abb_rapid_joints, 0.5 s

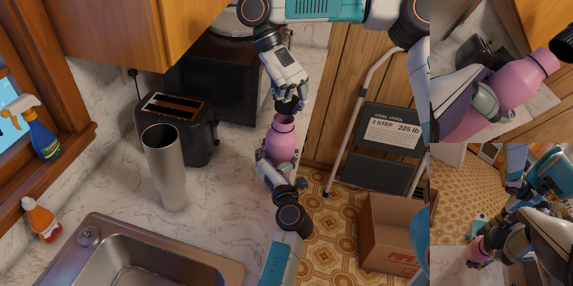R joints -22 136 22 84 156 -114 -136, 379 -354 354, 0 -1 -100, -88 48 0, 49, tips 16 13 123, 25 77 123, 8 77 123, -8 29 64, -17 31 57. L joints 51 -2 -80 100 -18 -36 153, 380 -361 190, -13 -99 0, -99 13 0, 67, tips 15 -7 123, 21 -95 122, 3 -84 123, -13 -87 119, -28 -96 101. Torso joints 443. Camera 306 257 809, 29 -65 -70, -93 -36 -4
T_ROB_R: MoveAbsJ [-22.0,135.7,21.7,83.6,156.4,-114.0,-135.9], vmax, fine, tool0;
T_ROB_R: g_MoveTo 49.0;
T_ROB_R: Set_thumb [16.2,12.8,123.0];
T_ROB_R: Set_index [25.5,77.0,123.1];
T_ROB_R: Set_middle [7.5,76.7,123.1];
T_ROB_R: Set_ring [-7.9,28.9,64.4];
T_ROB_R: Set_little [-16.9,30.9,56.7];
T_ROB_L: MoveAbsJ [50.9,-2.2,-80.1,100.2,-18.0,-35.7,153.0], vmax, fine, tool0;
T_ROB_L: g_MoveTo 67.3;
T_ROB_L: Set_thumb [15.2,-7.2,122.7];
T_ROB_L: Set_index [20.8,-94.7,121.6];
T_ROB_L: Set_middle [3.2,-84.4,122.6];
T_ROB_L: Set_ring [-12.7,-87.2,119.2];
T_ROB_L: Set_little [-28.3,-96.3,101.3];
Set_torso [443.3];

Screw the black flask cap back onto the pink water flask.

T_ROB_R: MoveAbsJ [-24.8,135.0,26.4,86.6,151.2,-115.3,-142.4], vmax, fine, tool0;
T_ROB_R: g_MoveTo 34.1;
T_ROB_R: Set_thumb [21.5,58.3,104.5];
T_ROB_R: Set_index [21.0,50.0,117.1];
T_ROB_R: Set_middle [5.5,49.6,113.1];
T_ROB_R: Set_ring [-8.1,29.3,62.4];
T_ROB_R: Set_little [-16.3,30.5,58.4];
T_ROB_L: MoveAbsJ [51.2,-2.3,-80.1,100.3,-17.6,-36.0,152.9], vmax, fine, tool0;
T_ROB_L: g_MoveTo 52.3;
T_ROB_L: Set_thumb [19.5,-59.4,104.0];
T_ROB_L: Set_index [20.5,-71.9,123.6];
T_ROB_L: Set_middle [4.2,-67.3,120.3];
T_ROB_L: Set_ring [-11.8,-79.4,119.2];
T_ROB_L: Set_little [-28.3,-94.7,102.0];
